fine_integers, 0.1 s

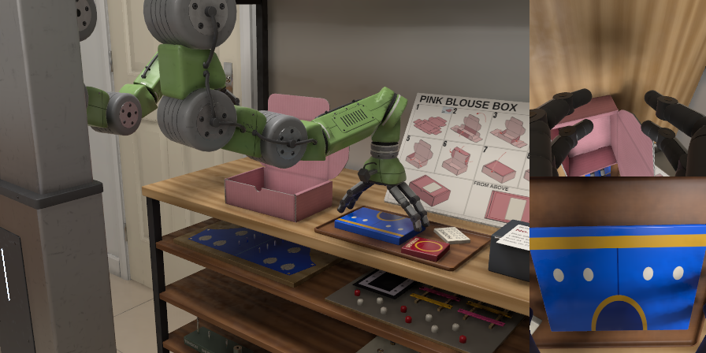R 546 -286 803, 0 0 -100, -1 100 0, 126, tips 18 -96 131, 18 96 132, -18 95 133, -18 -97 132. L 558 220 957, 33 -20 -92, 94 1 34, 54, tips 19 35 146, 18 -35 147, -18 -35 147, -18 35 147. Base. Camera -553 -923 1266, 72 64 -28, 67 -75 -1
54605,-28607,80349,144,-31406,29,12610,1822,-9626,13115,1842,9645,13226,-1842,9549,13279,-1842,-9657,13220,55788,21980,95727,19666,19204,1404,5362,1860,3481,14636,1842,-3481,14670,-1842,-3469,14655,-1842,3470,14679,0,0,0

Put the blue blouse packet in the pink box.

54599,-28589,79178,155,-31429,55,12610,1822,-9603,13150,1842,9707,13171,-1842,9666,13178,-1842,-9694,13187,55782,21995,95724,19665,19204,1400,5398,1860,3505,14631,1842,-3507,14685,-1842,-3451,14692,-1842,3506,14684,3,-9,-2
